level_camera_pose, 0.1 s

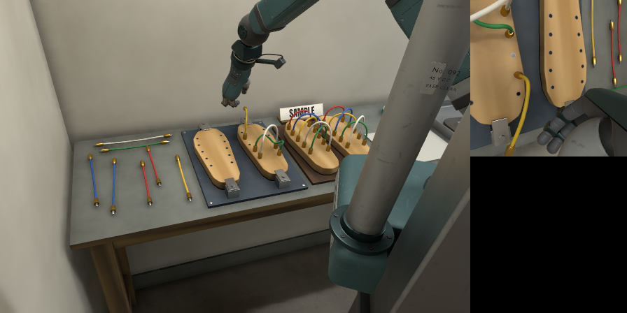R 42 490 920, 18 69 70, -60 64 -47, 22, tips 15 28 124, 21 65 125, 4 66 125. Base. Camera 612, 4 61 79, 100 -6 0
R510622480518569570440564453022t500500500i500500500m500500500 B500500500

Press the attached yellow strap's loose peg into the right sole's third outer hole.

R511622480517568571442565451022
